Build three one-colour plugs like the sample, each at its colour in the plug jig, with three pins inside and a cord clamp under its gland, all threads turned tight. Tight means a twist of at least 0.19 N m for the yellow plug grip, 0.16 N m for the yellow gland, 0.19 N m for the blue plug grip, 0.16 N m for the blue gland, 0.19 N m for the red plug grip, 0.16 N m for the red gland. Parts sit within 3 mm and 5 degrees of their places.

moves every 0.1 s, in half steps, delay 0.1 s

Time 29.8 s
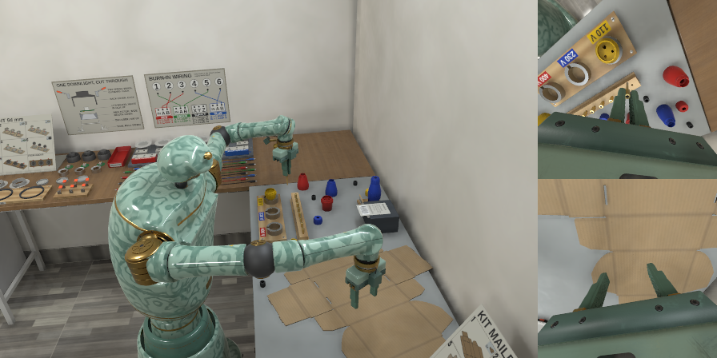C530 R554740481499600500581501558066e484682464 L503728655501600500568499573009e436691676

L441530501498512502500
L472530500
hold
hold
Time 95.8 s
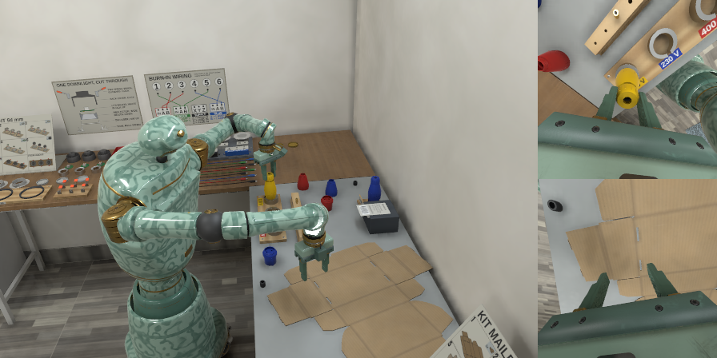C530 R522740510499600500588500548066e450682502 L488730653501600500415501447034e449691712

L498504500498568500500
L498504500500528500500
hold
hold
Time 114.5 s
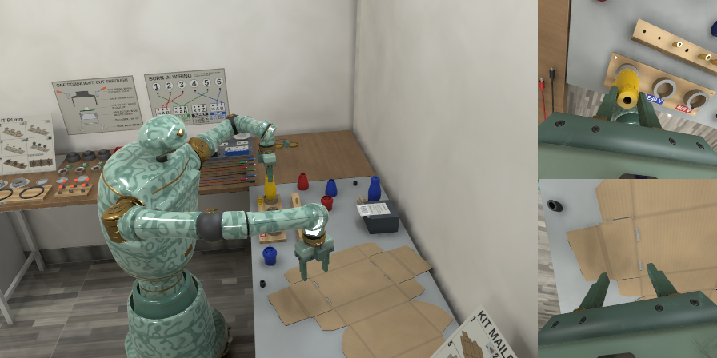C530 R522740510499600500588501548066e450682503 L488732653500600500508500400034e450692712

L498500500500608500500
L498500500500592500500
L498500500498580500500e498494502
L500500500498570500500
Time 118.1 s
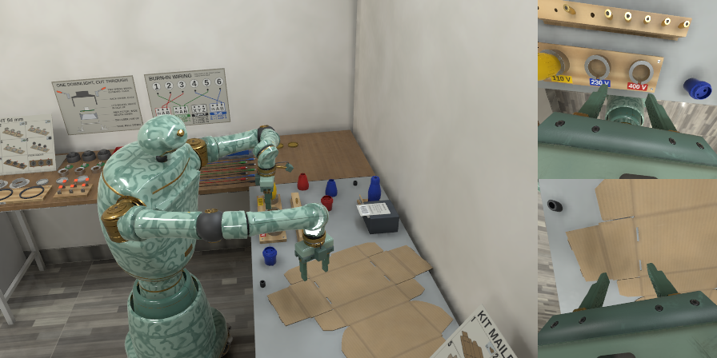C530 R522740510499600500588501548066e450682503 L488732603500600501500501400066e487693673

L496528397498436500500
L496528397498434500500
L496526397498436498500e513504401
L496526397498438498500
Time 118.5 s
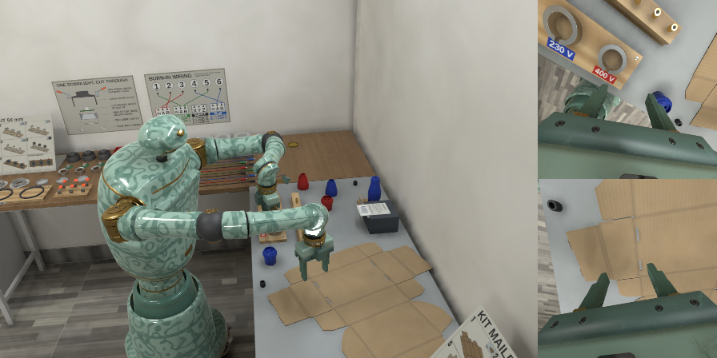C530 R522740510499600500588501548066e450682503 L487738582499600501546501411066e493691653

L497528399498442498500
L497522412496458499500
L497518430496478501500
L498510462498492500500
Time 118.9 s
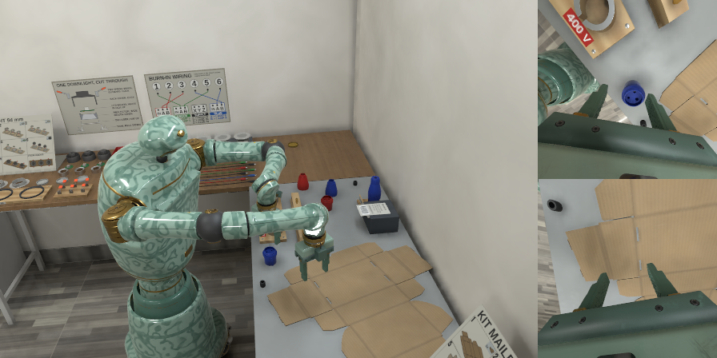C530 R522740510499600500588501548066e450682502 L487743562500600501576501435066e494691633

L498506486498496500500
hold
hold
L498524498
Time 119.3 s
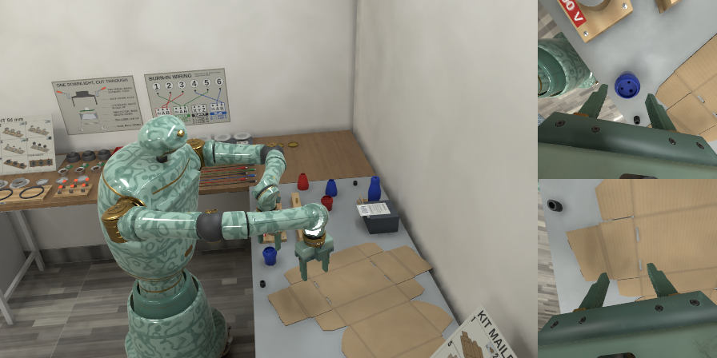C530 R522740510499600500588501548066e450682502 L487745557500600500579500439066e493692628

L497548496
L498552498
L498538500
L496522501
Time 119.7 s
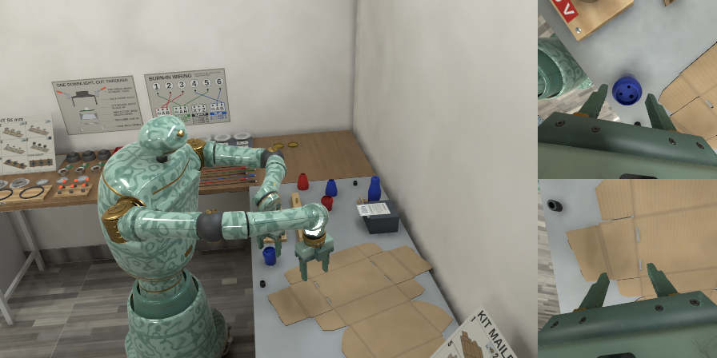C530 R522741510499600500588501548066e450682502 L487752557500600500579500439066e493697628

hold
hold
L500498500
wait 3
L500498502
hold
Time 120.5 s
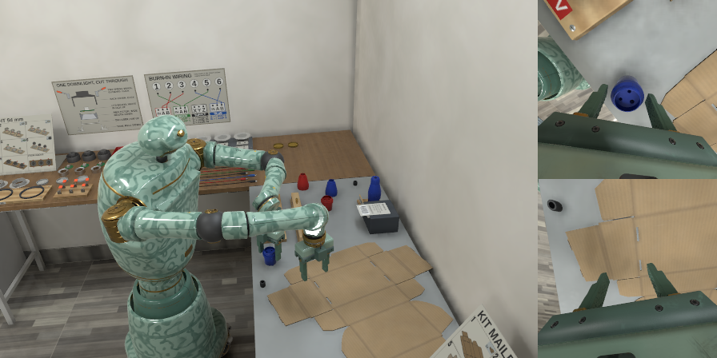C530 R522740510499600500588501548066e450682502 L487755557500600500579500439066e492699628

hold
hold
L498498500500500500460
L498498500500500500460
L498498500500500500460
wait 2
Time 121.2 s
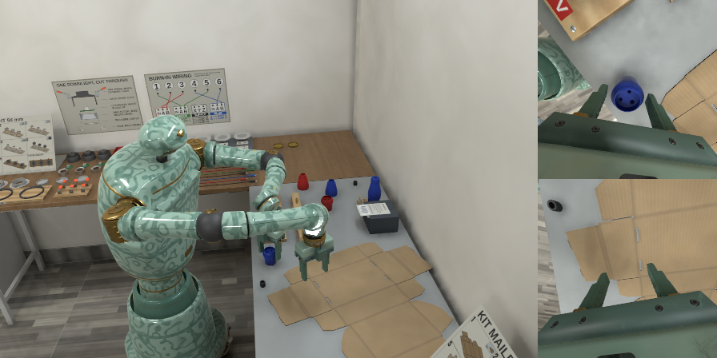C530 R522740510499600500588501548066e450682502 L487755557500600500579500439066e493699629

L500498500500500500460
L500498500500500500490
L500498500500500500490
L498484502500504500490
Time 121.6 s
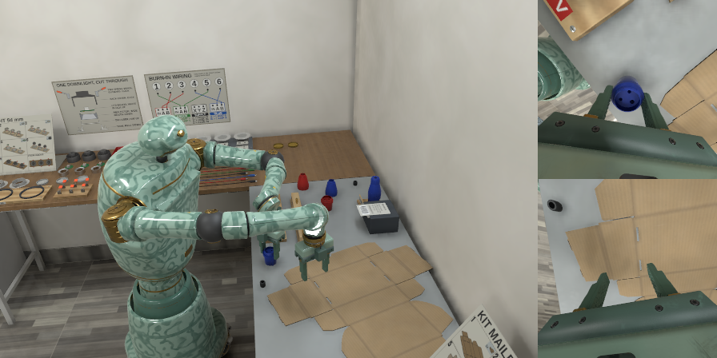C530 R522740510499600500588501548066e450682502 L487755557500600500579500439049e493699628

L499458504500508500500
L498436516500522500500
L500428536500544500500
L499438561500560500500
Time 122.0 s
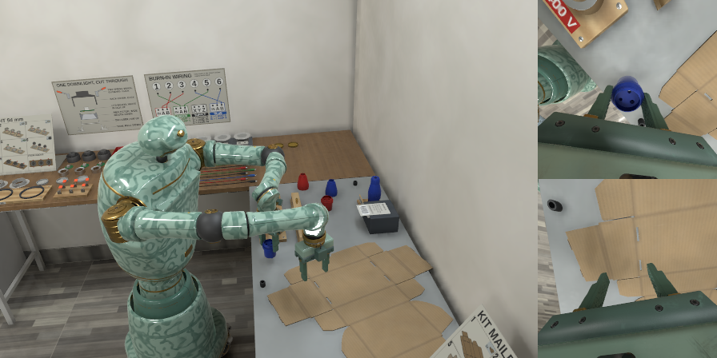C530 R522740510499600500588500548066e450682502 L487746559500600500571500430049e493695630

L500456581500568500500e503500574
L500478591500570500500
L500496593502570502500
L500504595502572502500
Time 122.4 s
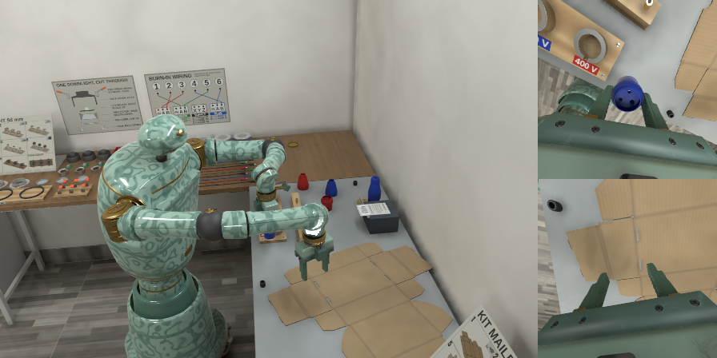C530 R522740510499600500588500548066e450682503 L487738575500600499530499405049e494693644

L501508597502570500500
L498508595500570500500
L500508595500570500500
L501510597502570500500
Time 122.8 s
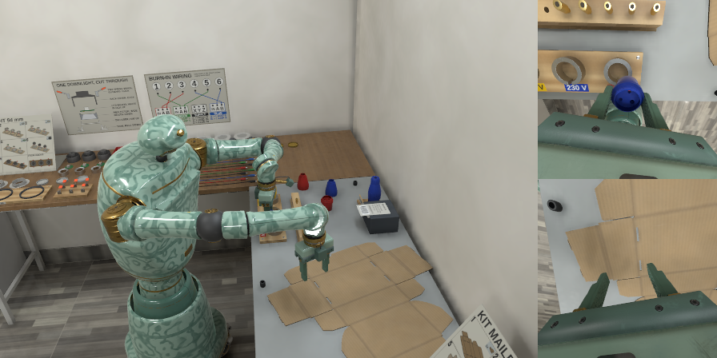C530 R522740510499600500588501548066e450682503 L487739595500600499479499402049e490699663

L501510597502570502500e456532586
L498508595502568502500
L498510595500568500500
L499508587500556500500
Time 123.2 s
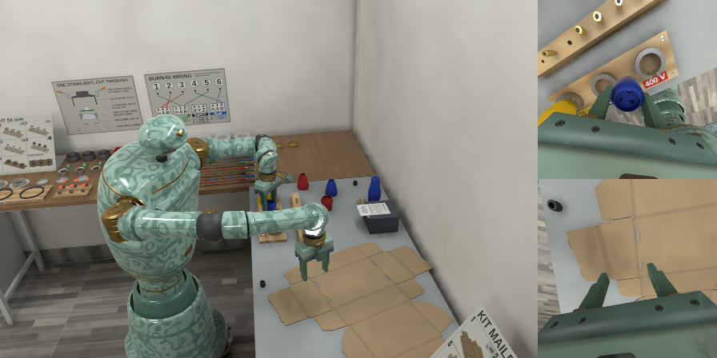C530 R522741510499600500588501548066e450682503 L487741615500600500435500424049e481705682

L501506573502536500500
L500504551502518500500
hold
L499500506
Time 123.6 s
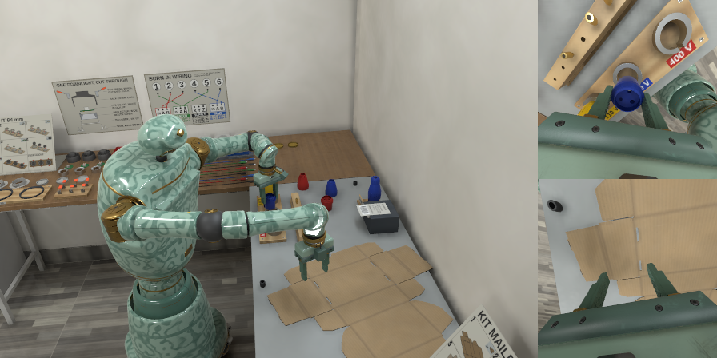C530 R522740510499600500588501548066e450682503 L488742628500600500419500442049e471706695

hold
hold
L505504493
L510510486
L510512486
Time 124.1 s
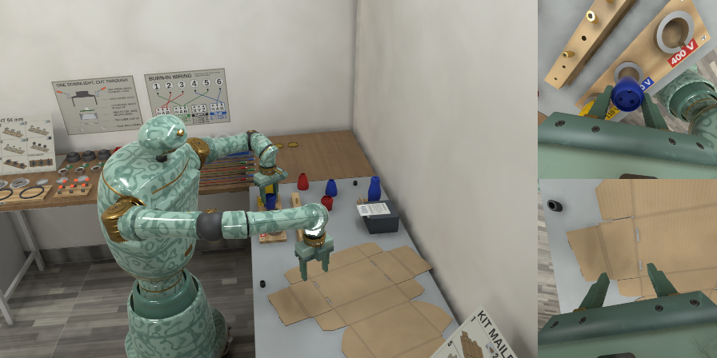C530 R522740510499600500588501548066e450682503 L488743628500600500419500442049e471707695

L507510491
L503512495
L500514498
L498518500
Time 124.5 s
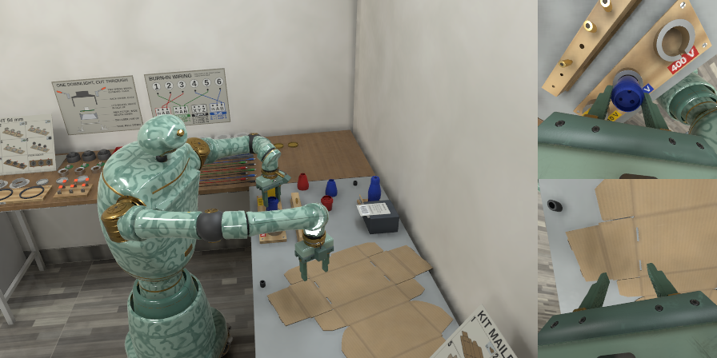C530 R522740510499600500588501548066e450682503 L490746626500600500419500442049e472709693

L498520500
L498520500
L500518500
L498512500
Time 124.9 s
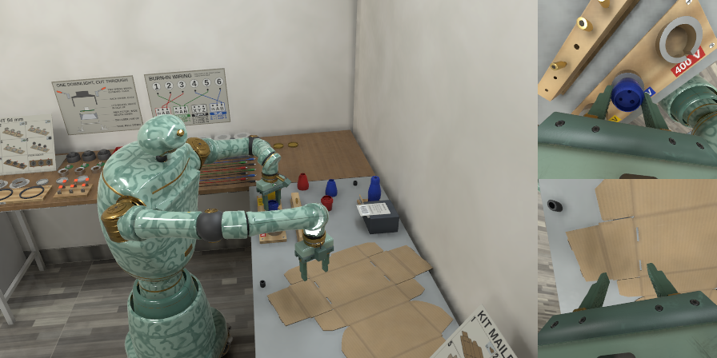C530 R522740510499600500588501548066e450682503 L490750626500600500419500442049e471711693

hold
hold
hold
L498500500500500500511
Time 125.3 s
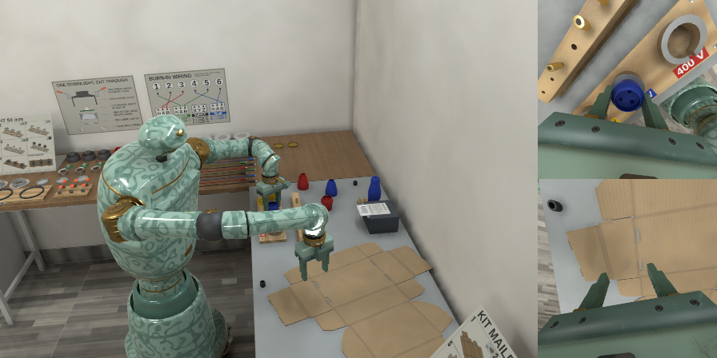C530 R522740510499600500588501548066e450682503 L490751626500600500419500442049e470712693

hold
hold
L500500500
L500486500
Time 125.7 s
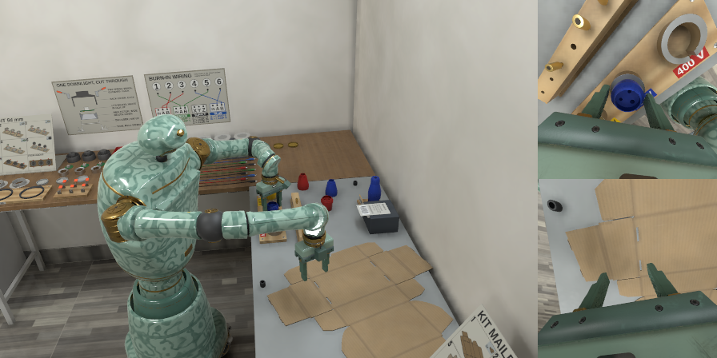C530 R522740510499600500588501548066e450682503 L490751626500600500419501442060e470712693

L500462500
L507444505500490500500
L522440509500474502500
L543454518500458502500
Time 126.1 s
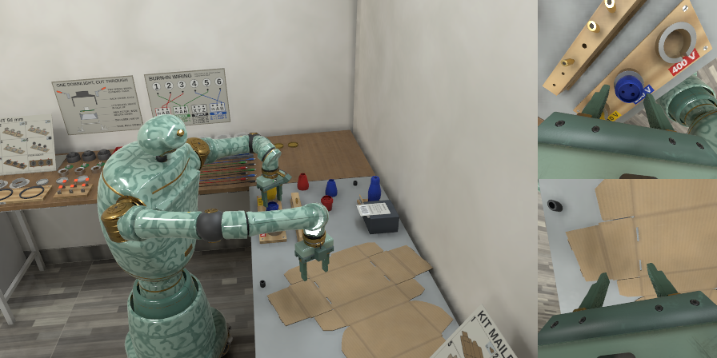C530 R522740510499600500588501548066e450682503 L491743626500600500422500438060e472708693

L563480529500448500500
L576504535500444500500
L578516535502442500500
L572518532502448500500
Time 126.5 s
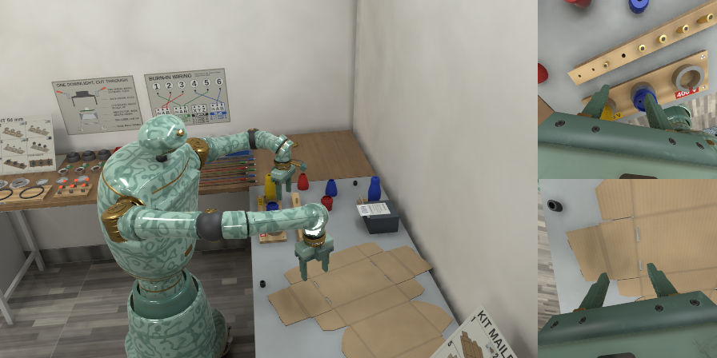C530 R522740510499600500588501548066e450682503 L505740632499600500450499413060e472704694

L559514525502462498500
L537510517500480498500
L515504508500492498500
hold
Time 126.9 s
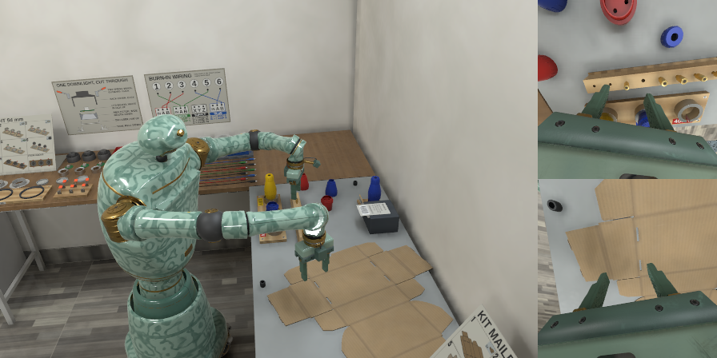C530 R522740510499600500588501548066e450682503 L515743637499600500472500404060e473705693

hold
hold
L500500500
L500502500500500500461
L500514500
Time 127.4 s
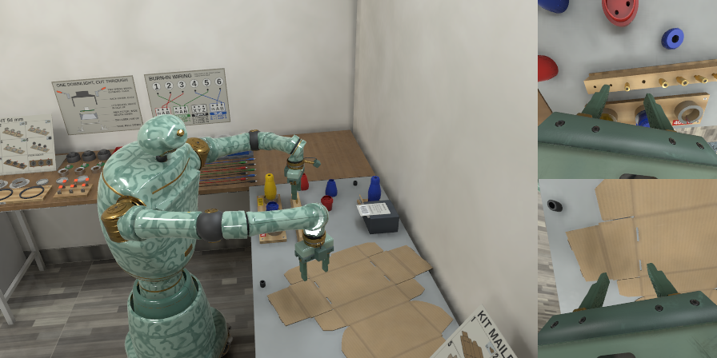C530 R522740510499600500588501548066e450682503 L515743637500600500472500404060e473705693

L498528500
L498530502
L498524500
L500512500
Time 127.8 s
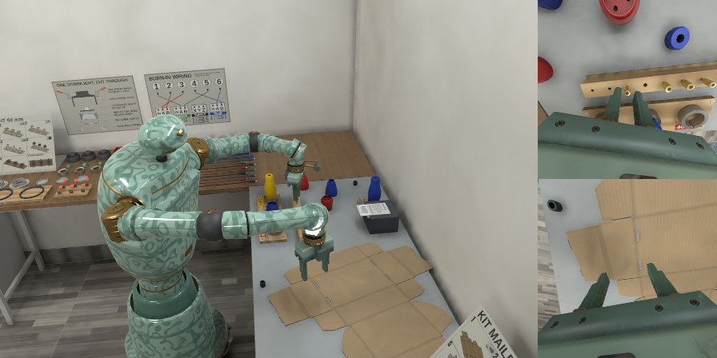C530 R522741510499600500588501548066e450682503 L515748637499600500472500404021e472707693

hold
hold
hold
L498500500500500500479
hold
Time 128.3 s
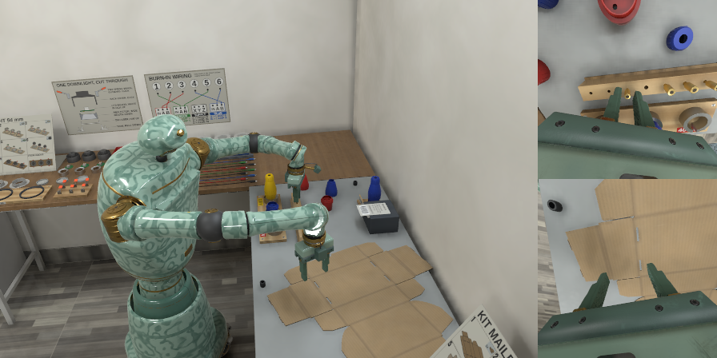C530 R522740510499600500588501548066e450682503 L516749637499600500472500404021e472708693

hold
L498498500
L498488500
L498472500
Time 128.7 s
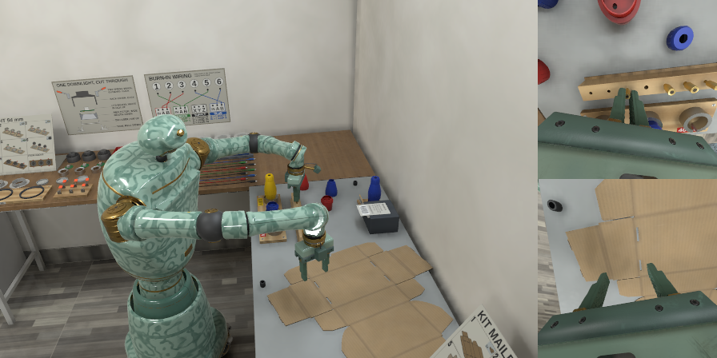C530 R522740510499600500588501548066e450682503 L515749637499600500473500404009e472708693

L500450500
L500430500
L490420498500494500500
L474422492502482500500
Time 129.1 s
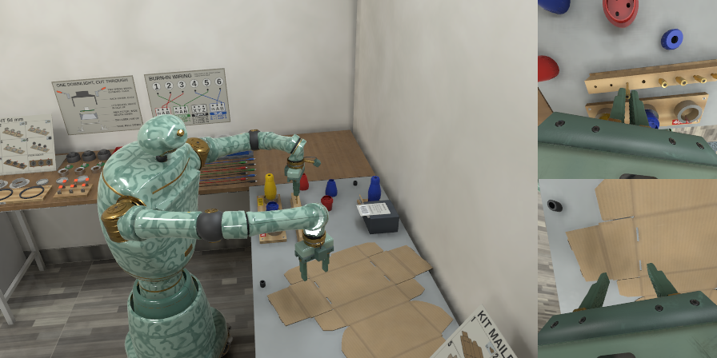C530 R522740510499600500588501548066e450682503 L515740637500600500472500404009e474703693

L451436483502470500500
L427456473500460500500
L412480469500458502500
L412498469500458502500
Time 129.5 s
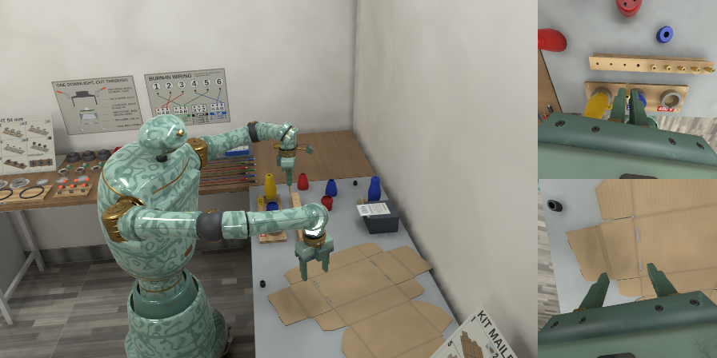C530 R522741510499600500588501548066e450682503 L506727634501600500492500400009e474694694

L429514474500466502500
L457530484498476502500
L478532491498486502500
L491518497
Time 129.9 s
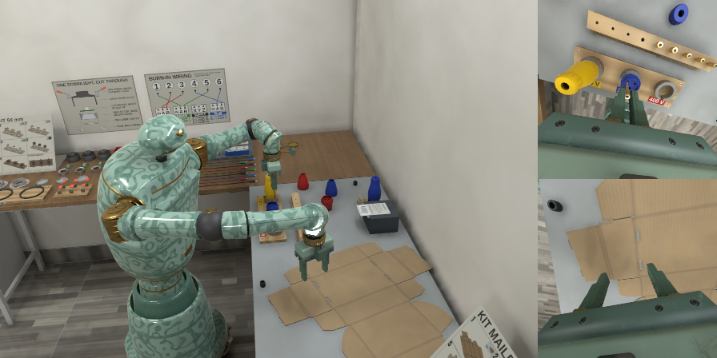C530 R522740510499600500588501548066e450682503 L492730628500600500516500401009e473693695

hold
hold
hold
L498508498
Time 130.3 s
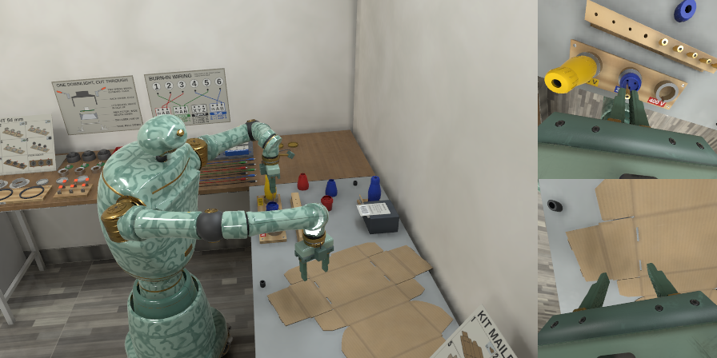C530 R522740510499600500588501548066e450682503 L491732628500600500518500402009e472694696

L496518499
L494524499
L498520500
L498510500
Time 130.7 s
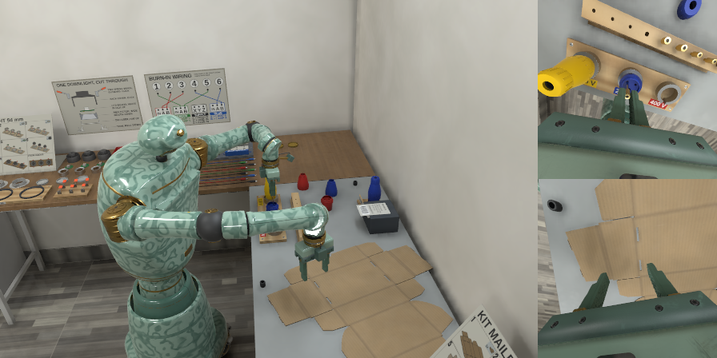C530 R522740510499600500588501548066e450682503 L491736628500600500518500402009e472695696

hold
hold
hold
L500514500
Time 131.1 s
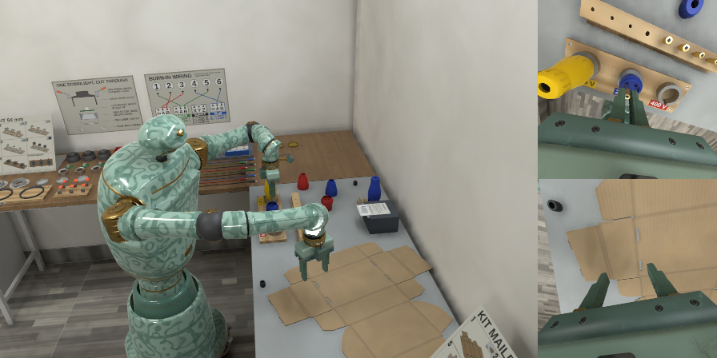C530 R522740510499600500588501548066e450682503 L491737628500600500518500402009e472696696

L500530500
L498538500
L498534500
L498526500
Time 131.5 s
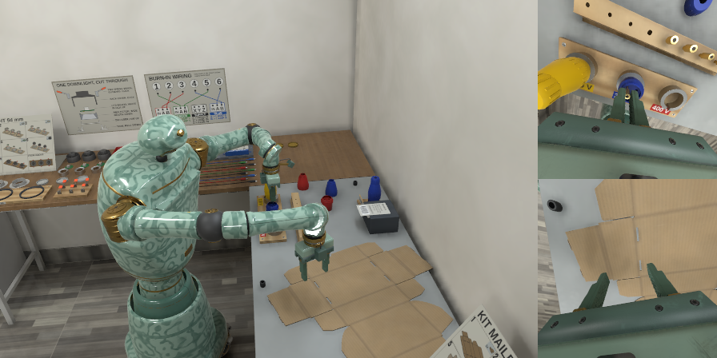C530 R522741510499600500588501548066e450682503 L491743628499600500518500402009e471698696

L498514500
L498506500
hold
hold
L498502500500500500512
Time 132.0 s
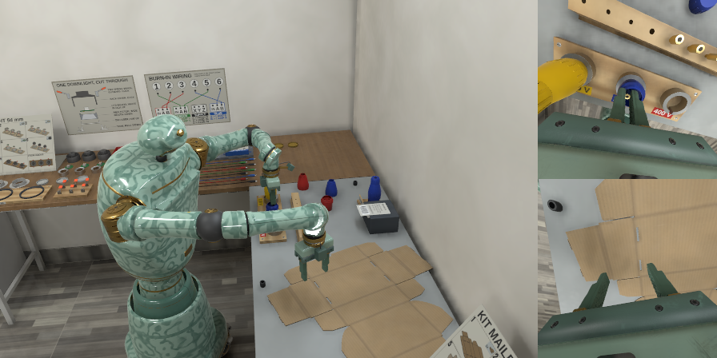C530 R522740510499600500588500548066e450682503 L491746628500600500518500402009e471700696

hold
hold
L500500500
L502486500500498500500
